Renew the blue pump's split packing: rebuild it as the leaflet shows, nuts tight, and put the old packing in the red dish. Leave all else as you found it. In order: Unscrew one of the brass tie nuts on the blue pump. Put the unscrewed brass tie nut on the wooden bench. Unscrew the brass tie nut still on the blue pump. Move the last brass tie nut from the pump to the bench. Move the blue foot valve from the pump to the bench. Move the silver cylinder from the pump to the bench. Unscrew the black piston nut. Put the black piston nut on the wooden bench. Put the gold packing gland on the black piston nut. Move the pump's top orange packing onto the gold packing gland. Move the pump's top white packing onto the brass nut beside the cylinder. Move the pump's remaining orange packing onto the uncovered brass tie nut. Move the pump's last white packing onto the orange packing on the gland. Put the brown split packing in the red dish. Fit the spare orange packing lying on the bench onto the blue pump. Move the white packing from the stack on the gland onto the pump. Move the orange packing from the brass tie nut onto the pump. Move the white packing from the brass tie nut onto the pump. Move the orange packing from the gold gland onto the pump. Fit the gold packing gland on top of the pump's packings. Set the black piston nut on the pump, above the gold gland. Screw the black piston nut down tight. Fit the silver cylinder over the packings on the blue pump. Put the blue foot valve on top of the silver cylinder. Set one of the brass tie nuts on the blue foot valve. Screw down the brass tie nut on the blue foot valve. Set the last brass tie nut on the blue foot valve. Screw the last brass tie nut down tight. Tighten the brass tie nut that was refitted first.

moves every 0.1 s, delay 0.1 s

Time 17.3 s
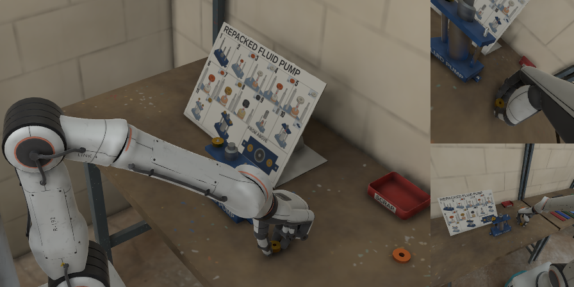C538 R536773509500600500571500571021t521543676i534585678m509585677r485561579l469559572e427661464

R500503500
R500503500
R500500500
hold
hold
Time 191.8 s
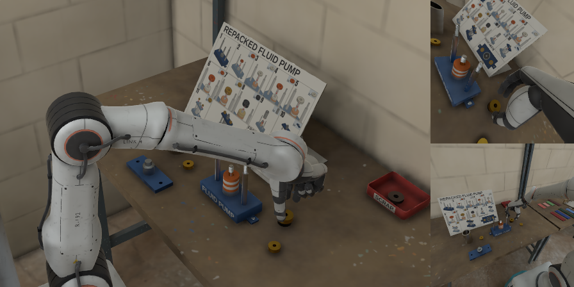C538 R544764532501600502542498591053t521529677i534603678m509604678r486557593l470555584e444662468

hold
hold
R499508499
R499515499500501500500
R499517499
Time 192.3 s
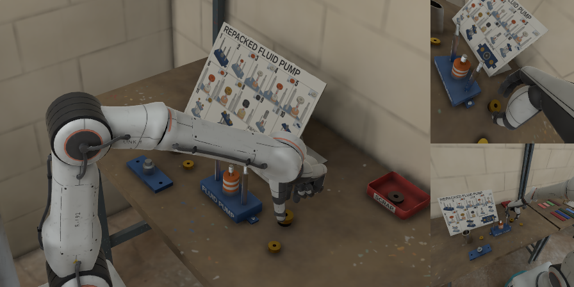C538 R544765532501600502542498591053t521529677i534603678m509604678r486557593l470555584e444662468

R500512499
R500506500
hold
hold
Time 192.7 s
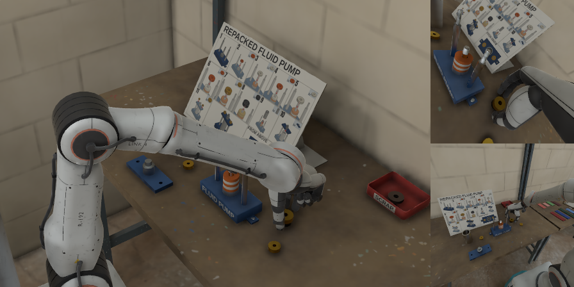C538 R544771532501600502543498590053t521529677i534603678m509604678r486557593l470555584e446662469

R499499499
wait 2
Rt500505500i500495500m500495500
hold
Rt500505500i500495500m500495500
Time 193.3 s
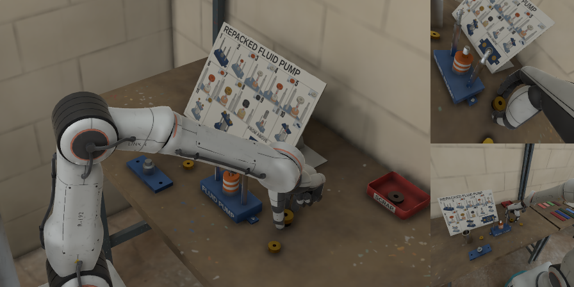C538 R544771532501600502543498590047t522532677i534600678m509601678r486557593l470555584e446662469

Rt500504500i500495500m500495500
Rt500504500i500495500m500495500
Rt500504500i500495500m500495500
Rt500504500i500495500m500495500
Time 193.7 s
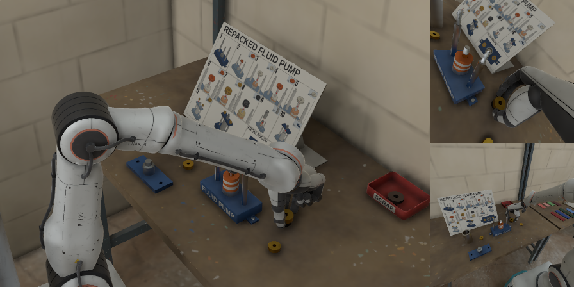C538 R544771532501600502543498590036t522537677i534594678m509594678r486557593l470555584e446662469

Rt500504500i500495500m500495500
Rt500502499i499499499m500499499
Rt500508498i499497499m500498499r500500498l500501498
Rt501514496i499495498m500495497r500500496l501500496
Rt501515496i499493498m499493497r500500496l501500496
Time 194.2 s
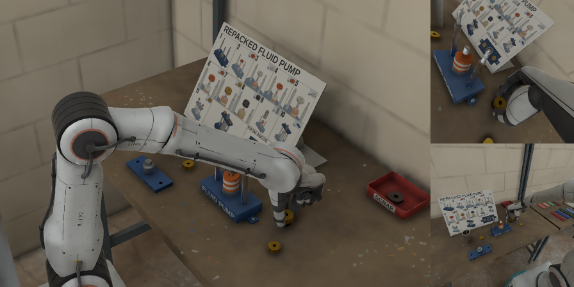C538 R544771532501600502543498590033t522538677i534591678m509592678r486557593l470555584e446662469

R499493500r500500496l501501496
R498482500500499500500r500500496l501501496
R496470501m500493498r499501496
R492461504501499500500r499501496l500501497
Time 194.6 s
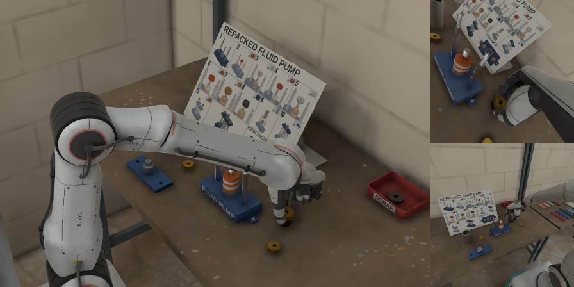C538 R544769532501600502543498590030t522540676i534591678m508592677r486557588l470556579e445662469

R487456507500498500500r500501496l500501497
R483455509500498500500
R480456511500498501500r500501497l500501497
R480456512500498501500
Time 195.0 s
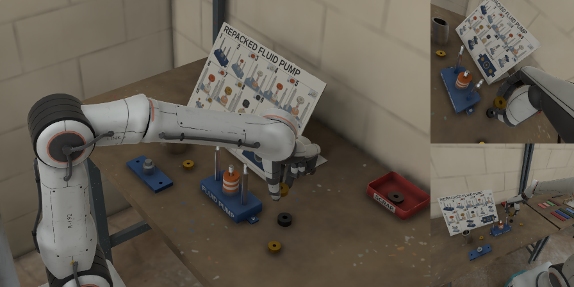C538 R540752535502600502540497591030t522540676i534591678m509592678r486558583l470558575e436661466

R477460513r499502498
R473468516500498501500
R467479520
R462492522500498500500
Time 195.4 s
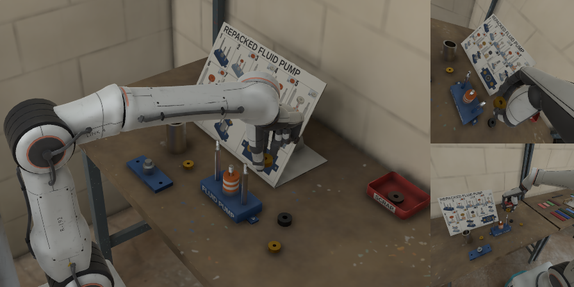C538 R529733542501600502538497593030t522540676i534591678m509592678r486560580l469559573e428661462

R463505521500498500500
R470517517501498501500
R481525511501498501500
R492526504
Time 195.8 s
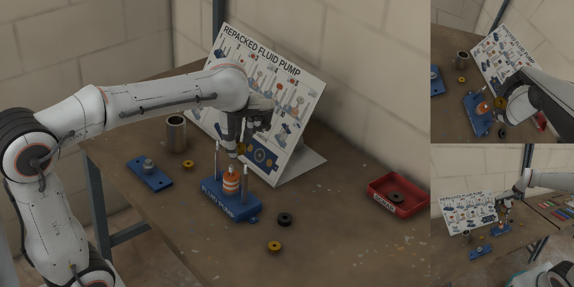C538 R515733550502600502536498593030t522540676i534591678m509592678r486560580l469559572e422662457

R498521500
R501514499
R501507499t500513497r500501499l500501500
R500503499
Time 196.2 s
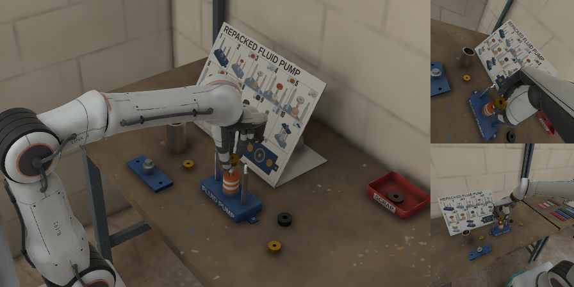C538 R512744552501600502534497594030t522540676i534591678m509592678r486560580l469559572e423662457

hold
hold
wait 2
R500500500
R500501499
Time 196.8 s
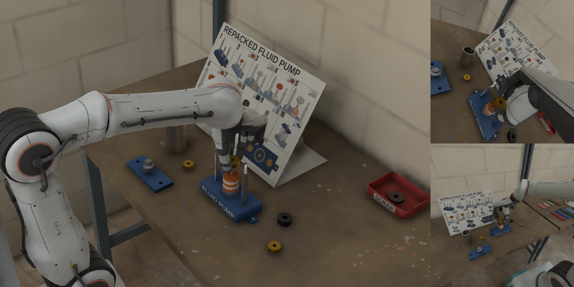C538 R512745552501600502534497594030t521540676i534591678m509592678r486561579l469560572e423662457

R500502499
R500503499
R500504499
R500504499
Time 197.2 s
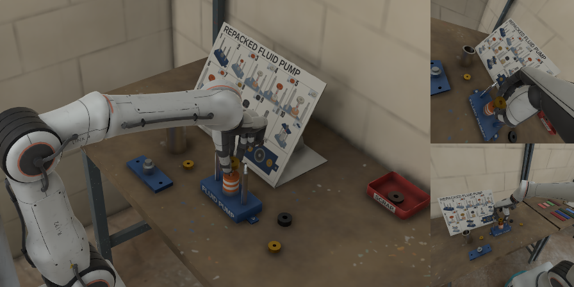C538 R512747552501600502534497594030t521540676i534591678m509592678r486561579l469560572e423662458

R500504500
R500504500
R500504499
R500504499
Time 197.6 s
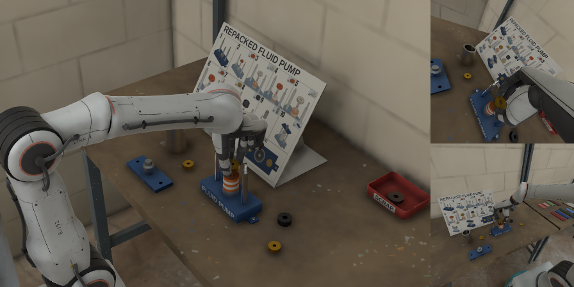C538 R512749552501600502534497594030t521540676i534591678m509592678r486561579l469560572e424662458

R500505499
R500505499
R500504499
R500504500
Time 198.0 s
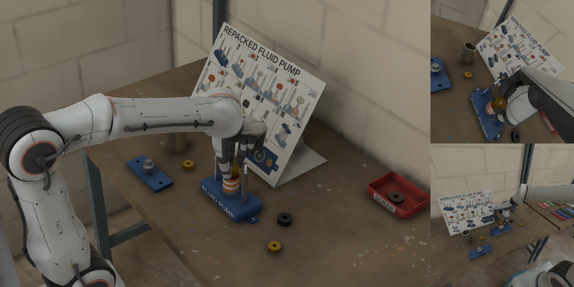C538 R512751552501600502534497594030t521540676i534591678m509592678r486561579l469560572e424662458

R500504500
R500504499
R500503499
R500503499
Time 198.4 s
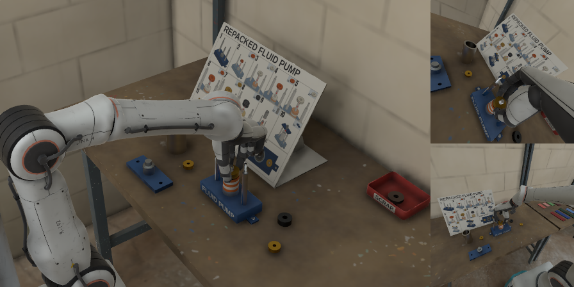C538 R512753552501600502534497594030t521540676i534591678m509592678r486561579l469560572e425662459

R500503499
R500502499
R500503499
R500499499
hold
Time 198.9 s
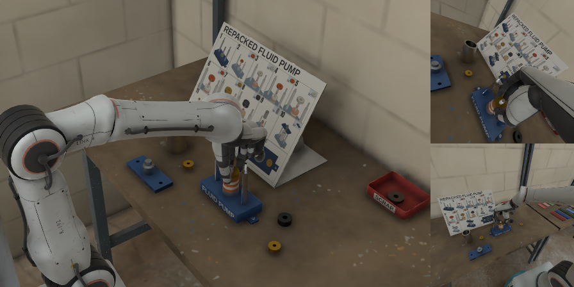C538 R512754552501600503534497594030t521540676i534590678m509592677r486561579l469560572e425661459

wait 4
Rt500507498i499496499m500496498
Rt500501500i500499500m500499500
Rt500499500i500501500m500501500
Rt500499500i500502500m500502500
Rt500499500i500502500m500502500
Rt500498500i500503500m500503500
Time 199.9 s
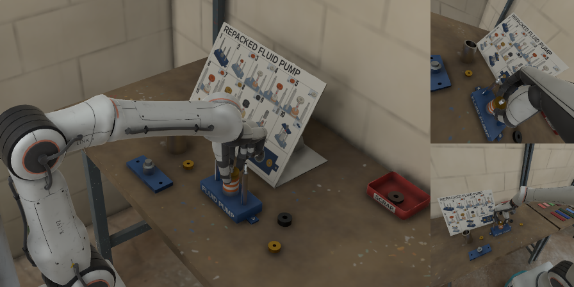C538 R512754552501600502534497594033t521538676i534592678m509593678r486561579l469560572e425661459

Rt500494500i500507500m500507500r500498503l500499502
Rt500495500i500507500r500497509l501497507
Rr500499507l501498504
Rr500499504l501498506
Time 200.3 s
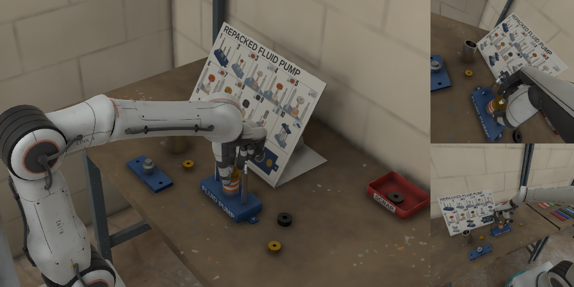C538 R512754552501600502534497594046t521533676i534600678m509601678r486558586l469557577e425661459

Ri500501500r500500503l501499506
Rr500501504l501499506
Rr500500503l500500503
Rr500500503l500500501
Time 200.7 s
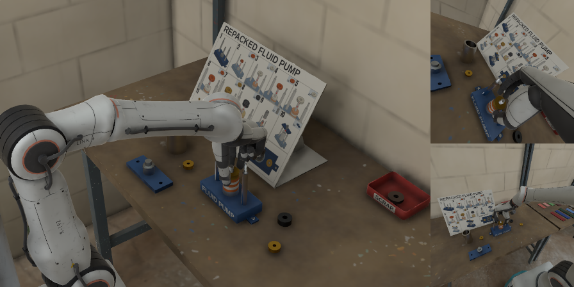C538 R512754552501600502534497594048t521532676i534601678m509601678r486558591l470556584e425661459

R500494500r500499502
R499482500r500499502
R499469499
R500458499500501500500
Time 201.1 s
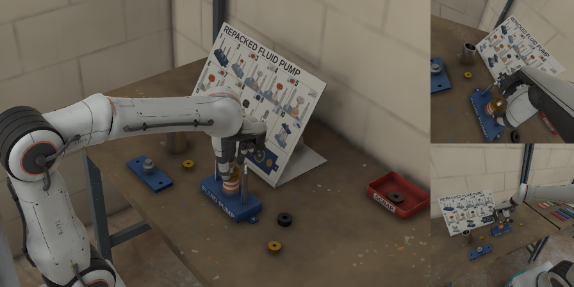C538 R512749552501600503534497594048t521532676i534601678m509601678r486557593l469556584e424662458

R506456495500504500500
R517465489499506501500
R530479483499507501500
R540491478499507501500
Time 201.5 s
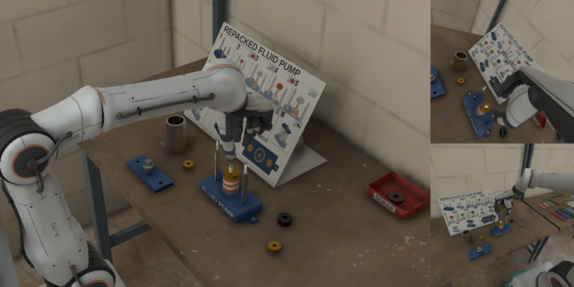C538 R516732549501600502541497591048t521532676i534601678m509601678r486557594l470556584e422662457

R541506476499508501500
R535523479499508500500
R529535483499507499500
R526541485499508499500
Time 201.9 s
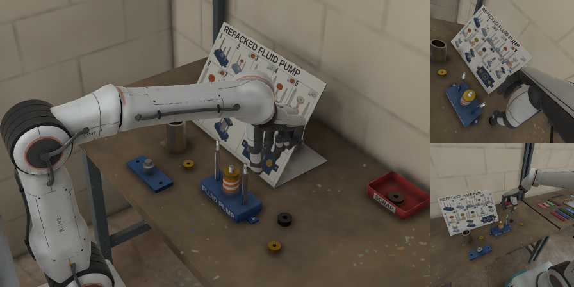C538 R533737540500600501551499586048t521532676i534601678m509601678r486557594l470556584e427661462

R524544485500508500500
R520543488500507499500
R515540491499507499500
R509535494499506499500
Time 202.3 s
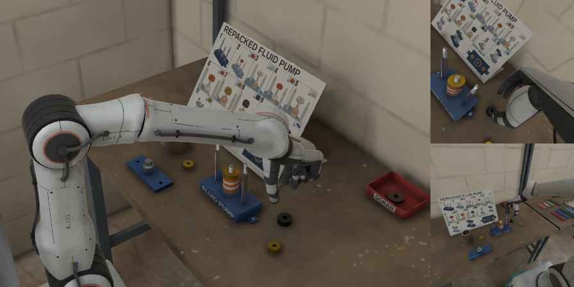C538 R542756534499600501560500580048t521532676i534601678m509601678r486557594l470556584e435661466

R505527496500504499500
R501517498500502499500
R499510499
R499504499500501499500
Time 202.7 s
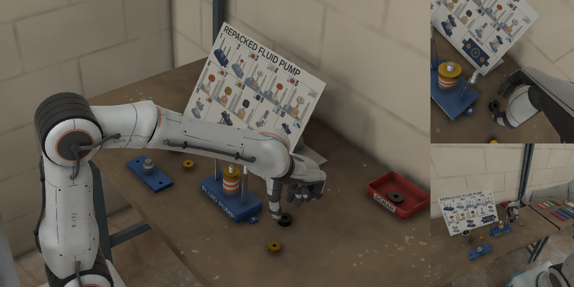C538 R544766533499600500564500577048t521532676i534601678m509601678r486557594l470556584e440661467

hold
R500500500
R500500500
hold
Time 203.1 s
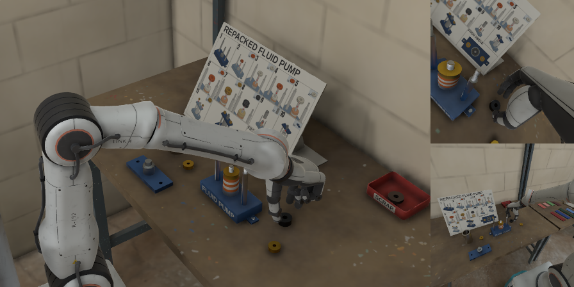C538 R544767533500600501565500576048t521532676i534601678m509601678r486557594l470556584e440661467

hold
R500507500
R500514501
R500516501
R500512500
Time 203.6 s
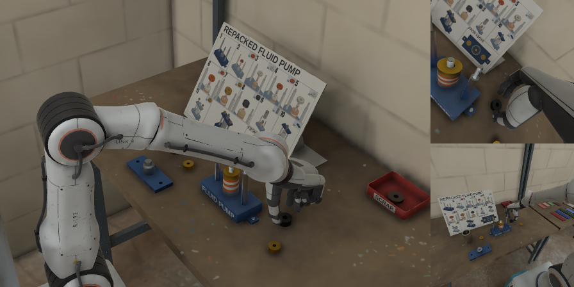C538 R544770533500600500565500576048t521532676i534601678m509601678r486557594l470556584e441661468

R499506499
hold
hold
hold
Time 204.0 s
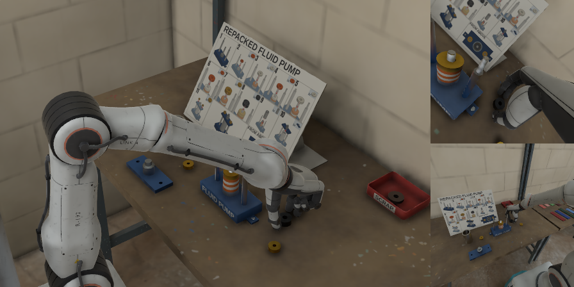C538 R544774533500600500565500576048t521532676i534601678m509601678r486557594l470556584e443661469

Rt500502500i500498500m500498500
Rt500504500i500496500m500495500
Ri500496500
Rt500503500i500496500m500495500
Rt500503500i500496500m500495500
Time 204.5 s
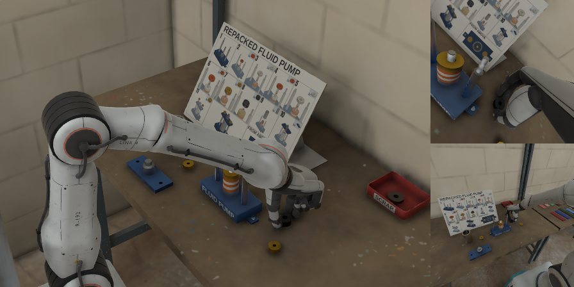C538 R544774533500600500565500576040t521536676i534597678m509596678r486557594l470556584e443661469

Rt500503500i500496500m500495500
Rt500503500i500496500m500495500
Rt500504500i500496500m500495500
Rt500504500i500496500m500495500
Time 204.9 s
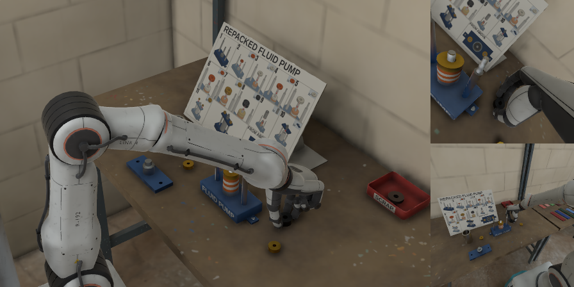C538 R544774533500600500565500576031t522539676i534592678m509590678r486557594l470556584e443661469

Rt500499500i500496500m500501500
Ri500496500
Ri500495500
Rt500505499i500500499m500497499
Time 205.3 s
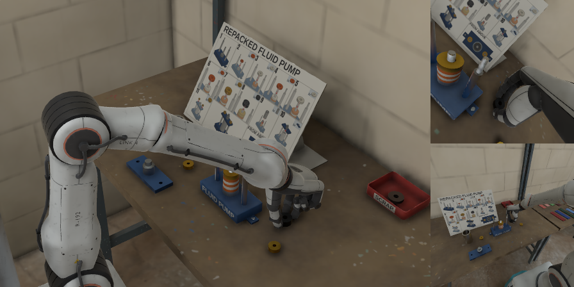C538 R544774533500600500565500576030t521538677i534587678m509590678r486557594l470556584e442661469

Rt501510498i499499499m500495498r500501497l501500498
R500498499m500496499r500500496l501501496
R499488500i499497500m500496499r500500496
R498475501500501500500t500508499i499496499m500495499r500500496l501501496
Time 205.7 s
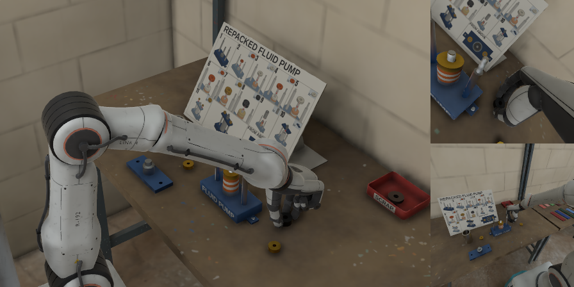C538 R544774533500600500565500576027t522540676i534588678m509589678r486557591l470556582e442661469

R494464503500502500500t500510498i499495498m500494498r500500496l501501497
R490457505500503500500t500511498r500501496l500501497
R486455507499503500500t500512497i499495498m500494497r499501496l500500497
R484455509499503500500t501514497i499494499m500493497r499501496l500501497
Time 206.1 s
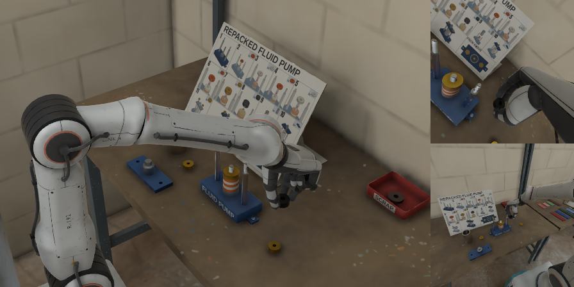C538 R541757535500600501567499574026t522541677i533587677m509589678r486558585l470558577e435661466

R482455510500503500500t501514496r499501496l500501497
R481456510500503500500l500501497
R476461513500502501500r500502498l500501498
R470468517500502501500
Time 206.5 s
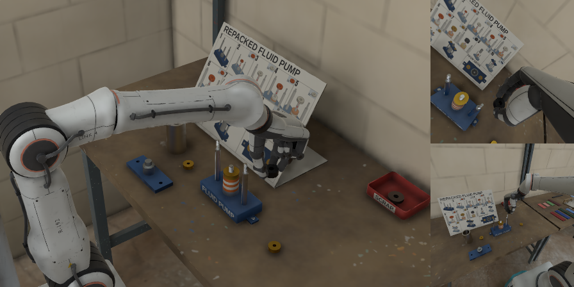C538 R535740539501600500571499571026t522541676i533587678m509589678r486559581l469559574e425661460

R465481520500503501500
R461493522500503501500m499492497r499502499
R464509520500503501500
R473519515500502500500
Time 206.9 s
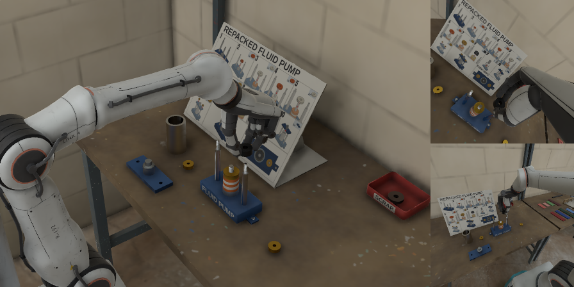C538 R520731548500600500574500567026t522541676i533587678m509589678r486560580l469560573e420663454

R484525509500501501500
R494524503
R499518500
R500511499
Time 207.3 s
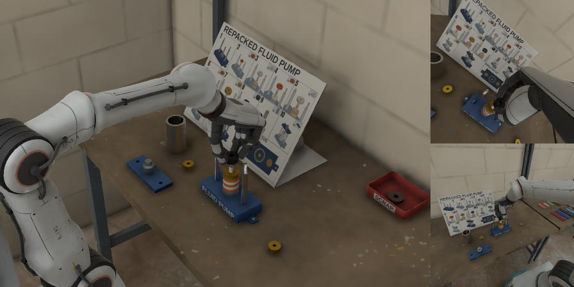C538 R512742553500600500575500566026t522541676i533587678m508589678r485561580l469560572e421663452

R500504499
R500501499
hold
R501500499
hold
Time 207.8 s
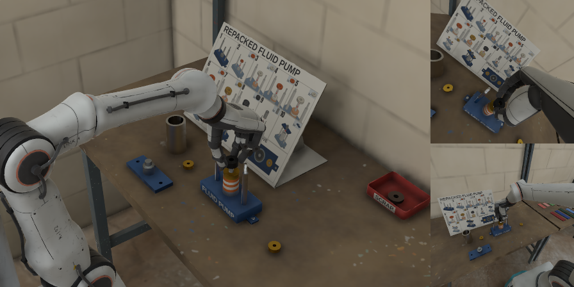C538 R512744553500600500575500566026t522541676i533587678m508589678r485561580l469560572e421663452

Rt500513497
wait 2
R499500500
R499501501
R499502501
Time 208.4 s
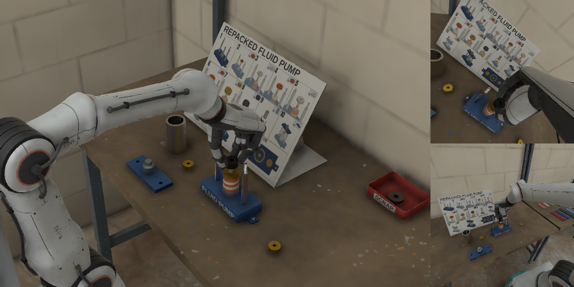C538 R512745553500600500575500566026t522541676i533587678m508589678r485561580l469560572e421663452

R500503500
R500504500
R500504499
R500504499
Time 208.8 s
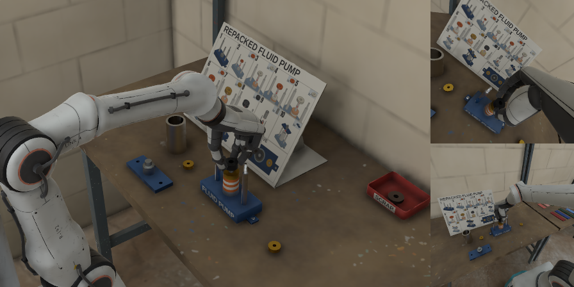C538 R512746553500600500575500566026t522541676i533587678m508589678r485561580l469560572e422663452

R500504499
R500504500
R500503500
R500503499
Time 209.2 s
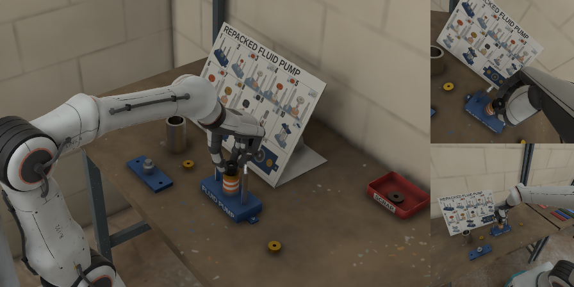C538 R512749553500600500575500566026t521540676i533586678m508588678r485561580l469560572e422662453

R500499499
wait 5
R500500500t500510498i500496499m500495498
Rt500503500i500499500m500499500
Rt500499500i500501500m500501500
Rt500499500i500502500m500502500
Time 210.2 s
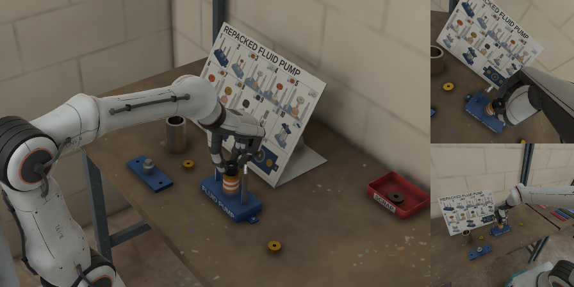C538 R512748553500600500575500566027t521539677i533587678m508589678r485561580l469560572e422662453

Rt500499500i500502500m500502500
Rt500498500i500503500m500502500
Rt500494500i500508500m500507500r500499502l500499502
Rt500492500i500512500m500510500r501497505l501497504
Rt501495500r501495506l501497508
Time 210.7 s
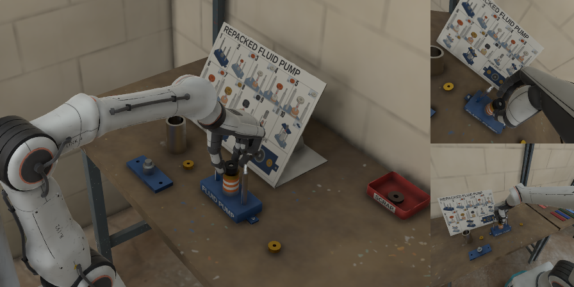C538 R512749553500600500575500566036t521536677i533592678m508593678r485561580l469559573e422662453

Rt501499500r500498508l501499505
Rm501501500l500500504
Rt500501500r500501505l500500502
R501499500r500500503l500500502
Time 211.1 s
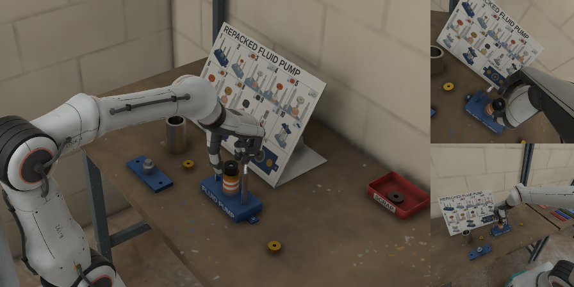C538 R512749553500600500575500566049t521531677i533601678m509601678r486557589l469557580e422662453

R504501501r500500503l501500502
R507502505
R503501514l501499502
R500499522
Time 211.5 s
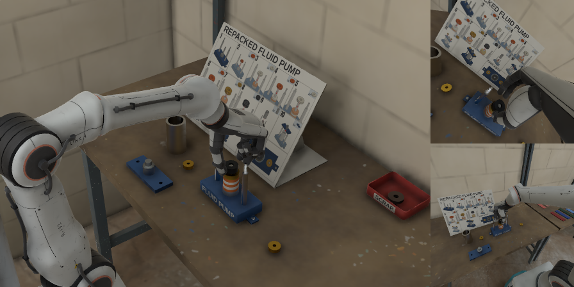C538 R513749555500600500575500566051t521529677i533601678m509601678r486557593l470557583e424662454

R507499522
R516499518t501508499
R522499507501500499500t498510498
R524499495t495510498
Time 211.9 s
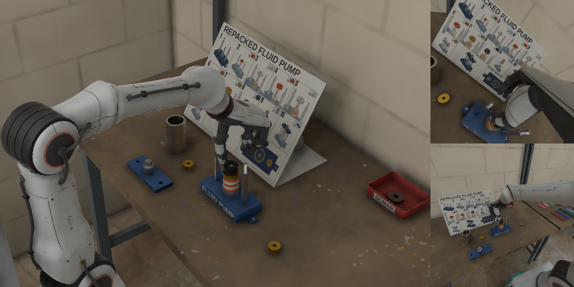C538 R517749564499600500576501565052t527528677i533601678m509601678r486557594l470556584e430661461

R518500483t491505499
R508501476t490499500
R494501476t492493501
R484501481t496490502
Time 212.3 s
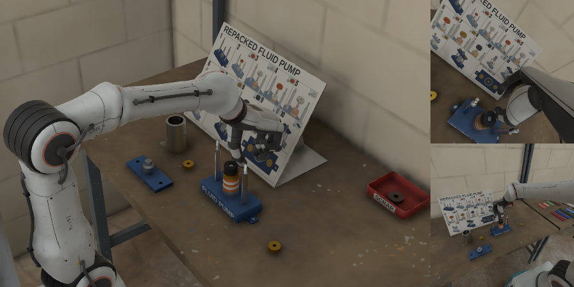C538 R523749558500600500576500565037t521543674i533601678m509601678r486557594l470556584e430661462

R477501491t500487502
R476501504t504487502
R482500516t509491502
R492499523t511498501
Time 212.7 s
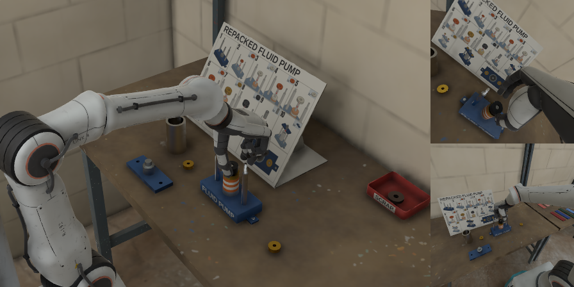C538 R515749555501600500575499566054t513526676i533601678m509601678r486557594l470556584e424662456

R506499522t509505501
R517500516t506509500
R522500505t502511499
R523499493t497512499
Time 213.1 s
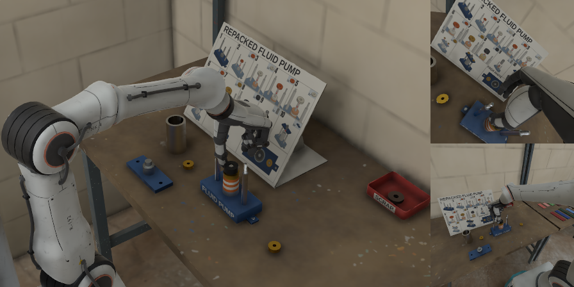C538 R516749563500600500576500565057t527522678i533601678m509601678r486557594l470556584e430661461

R517499481t492508499
R506500474t489501500
R492501476t489494500
R481502482t492488501
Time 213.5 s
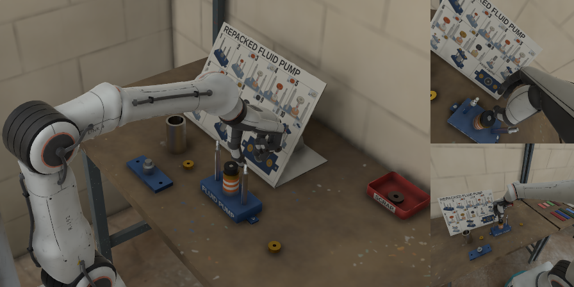C538 R523749558500600500576500565036t525544675i533601678m509601678r486557594l470556584e430661461

R475501494t497484502
R475501507t503484503
R483501518t509490502
R495500523t511498501
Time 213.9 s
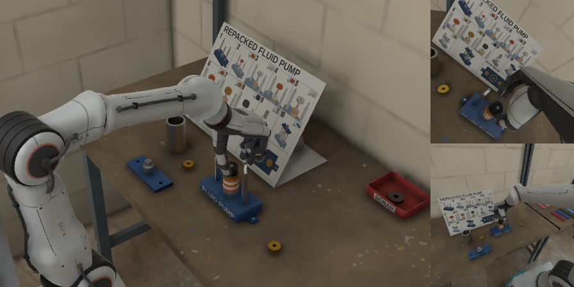C538 R514749556501600500575499566055t513525676i533601678m509601678r486557594l470556584e424662455

R508500521t509504500
R518499515t506509500
R524499503t501512500
R523499490t496513499
